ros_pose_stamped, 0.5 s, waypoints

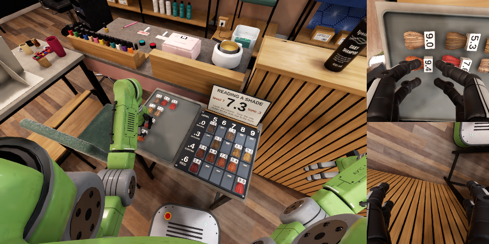R 357 -504 75, 0 0 -100, 0 100 0, 126, tips 18 -74 147, 18 74 147, -18 74 147, -18 -74 147. L 451 269 47, -1 -1 -100, 97 -23 -1, 22, tips 19 19 147, 18 -19 147, -18 -20 146, -18 19 147. Base. Head 10 56. Camera 102 12 692, 54 10 -83, 18 -98 0
right_pose: {position: {x: 0.3569, y: -0.5037, z: 0.0753}, orientation: {x: 0.000, y: -1.000, z: -0.001, w: 0.000}}
right_gripper: {position: 0.1261}
right_thumb: {thumb_x: 0.0185, thumb_y: -0.0738, thumb_z: 0.1467}
right_index: {index_x: 0.0184, index_y: 0.0736, index_z: 0.1467}
right_middle: {middle_x: -0.0184, middle_y: 0.0736, middle_z: 0.1467}
right_ring: {ring_x: -0.0184, ring_y: -0.0736, ring_z: 0.1467}
left_pose: {position: {x: 0.4507, y: 0.2691, z: 0.0474}, orientation: {x: -0.783, y: -0.621, z: 0.004, w: 0.000}}
left_gripper: {position: 0.0221}
left_thumb: {thumb_x: 0.0186, thumb_y: 0.0190, thumb_z: 0.1467}
left_index: {index_x: 0.0184, index_y: -0.0191, index_z: 0.1470}
left_middle: {middle_x: -0.0184, middle_y: -0.0196, middle_z: 0.1464}
left_ring: {ring_x: -0.0184, ring_y: 0.0193, ring_z: 0.1465}
base: {forward: 0.0000, left: 0.0000, turn_left: 0.000}
head: {pan: 0.181, tilt: 0.982}

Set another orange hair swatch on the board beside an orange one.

right_pose: {position: {x: 0.3568, y: -0.5040, z: 0.0752}, orientation: {x: 0.000, y: -1.000, z: -0.001, w: 0.000}}
left_pose: {position: {x: 0.4527, y: 0.2734, z: 0.0239}, orientation: {x: -0.773, y: -0.635, z: 0.000, w: 0.000}}
left_gripper: {position: 0.0222}
left_thumb: {thumb_x: 0.0186, thumb_y: 0.0191, thumb_z: 0.1466}
left_index: {index_x: 0.0184, index_y: -0.0192, index_z: 0.1470}
left_middle: {middle_x: -0.0184, middle_y: -0.0190, middle_z: 0.1465}
base: {forward: 0.0000, left: -0.0001, turn_left: 0.000}
